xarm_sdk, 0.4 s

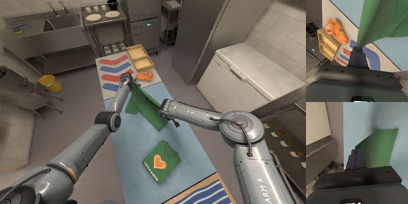R 557 -12 190, 41 -12 -91, -80 42 -42, 5. L 763 375 191, 50 11 -86, -81 42 -42, 5. Base. Head 17 60. Camera 223 20 919, 48 15 -87, 30 -95 0
right.set_servo_cartesian([557.5, -11.9, 190.0, -155.4, 4.5, -115.7])
right.set_gripper_position(43)
left.set_servo_cartesian([762.5, 375.4, 191.1, -154.0, 17.1, -109.1])
left.set_gripper_position(43)
base.move(0.0, 0.0, 0.0)
head.move(17.3, 60.1)

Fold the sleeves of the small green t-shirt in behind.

right.set_servo_cartesian([559.8, -13.4, 188.0, -154.7, 4.4, -115.7])
right.set_gripper_position(0)
left.set_servo_cartesian([765.1, 374.5, 190.0, -153.6, 17.1, -109.0])
left.set_gripper_position(0)
